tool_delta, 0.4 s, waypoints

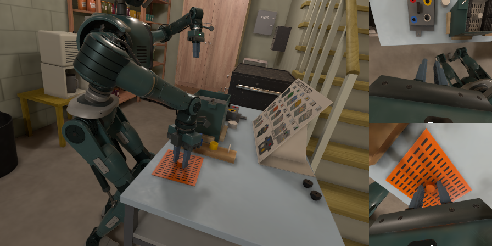R 39 412 631, 0 100 0, 72 0 -69, 33. L 81 117 1245, 14 98 -16, -54 -6 -84, 18. Base. Camera 433, 5 39 92, 99 -13 0

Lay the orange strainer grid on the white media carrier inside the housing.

R500500502500500500480 L500500500 B500500500
